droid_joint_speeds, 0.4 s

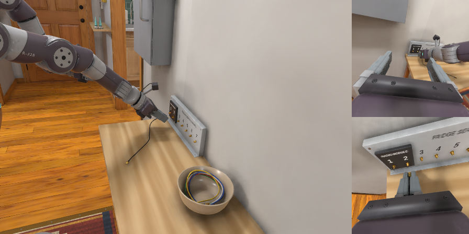R joints -24 54 44 34 96 -24 106, 695 -1 48, 76 -10 -64, -14 -99 -1, 7. L joints 21 -2 77 85 -53 -67 -162, 520 194 185, 88 -44 -18, -44 -90 4, 94. Torso joints 698. Base. Camera 280 -774 499, 47 76 -45, 87 -49 7

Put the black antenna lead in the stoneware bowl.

[-0.02, -0.84, 0.72, 0.30, -0.21, -0.15, 0.42, 1.00, 0.00, 0.00, 0.00, 0.00, 0.00, 0.00, 0.00, 0.00, 0.000, 0.000, 0.000, 0.000]
